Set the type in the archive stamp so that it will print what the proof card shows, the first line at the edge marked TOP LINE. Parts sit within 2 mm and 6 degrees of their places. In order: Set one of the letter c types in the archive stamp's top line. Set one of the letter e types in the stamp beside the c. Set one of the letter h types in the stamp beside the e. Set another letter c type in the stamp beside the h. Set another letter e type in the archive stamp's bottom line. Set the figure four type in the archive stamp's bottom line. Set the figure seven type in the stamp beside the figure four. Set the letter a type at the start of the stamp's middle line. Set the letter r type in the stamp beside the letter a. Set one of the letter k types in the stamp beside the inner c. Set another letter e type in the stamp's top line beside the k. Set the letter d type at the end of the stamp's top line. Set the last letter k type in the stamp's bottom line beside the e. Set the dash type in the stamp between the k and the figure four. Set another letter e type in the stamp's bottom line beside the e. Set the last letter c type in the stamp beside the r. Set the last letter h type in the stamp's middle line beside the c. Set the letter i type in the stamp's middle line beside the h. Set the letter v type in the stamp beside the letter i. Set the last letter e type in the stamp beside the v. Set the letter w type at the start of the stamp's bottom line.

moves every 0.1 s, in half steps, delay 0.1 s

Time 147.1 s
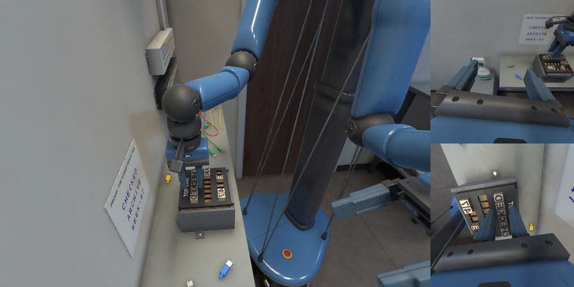C537 R483605352500600499400500491030e521553420 L542566286409542496503516599094e594574362

R487504612502482500500
R487502610500484500500
R487504610502484498500
R487506610502484498500
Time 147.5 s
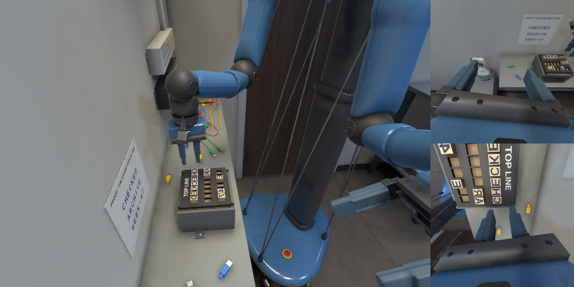C537 R480606377500600499402499479030e526564438 L542566286409542496503516599094e594574362

R487506612502482500500
R489508612502482500500
R495510611500484500500
R502510611500484500500
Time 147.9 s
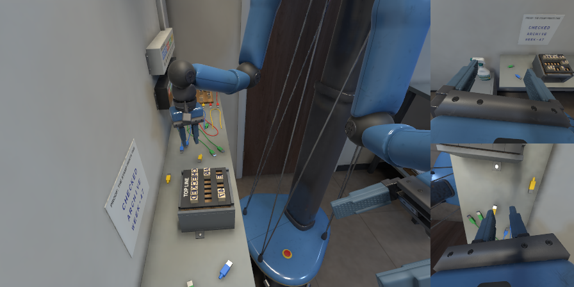C537 R478607401500600499406500466030e531571453 L542566286409542496503516599094e594574362

R506510609502484500500
R506510609502484500500
R504510611502482500500
R498508610502482500500
